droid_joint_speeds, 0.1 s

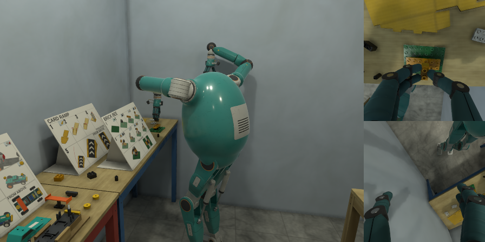R joints -53 108 98 107 -61 113 123, 294 -414 381, 0 1 -100, 0 100 1, 126, tips 0 -75 146, 12 74 147, -12 74 147. L joints 103 21 -87 69 -84 80 5, 503 -42 90, 0 4 -100, 46 -89 -4, 10, tips 0 14 145, 12 -13 146, -12 -13 146. Torso joints 467. Base. Camera -858 1269 568, 63 -74 -26, -76 -65 2

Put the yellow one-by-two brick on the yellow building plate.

[0.00, 0.00, 0.00, 0.00, 0.00, 0.00, 0.00, 0.00, 0.000, 0.000, 0.000, 0.000, 0.000, 0.000, 0.000, 0.000, 0.000, -0.08, -0.06, -0.04, -0.06, -0.05, -0.07, -0.01, 1.00, 0.000, 0.000, 0.000, 0.000, 0.000, 0.000, 0.000, 0.000, 0.000, 0.000, 0.000, 0.000, 0.00]
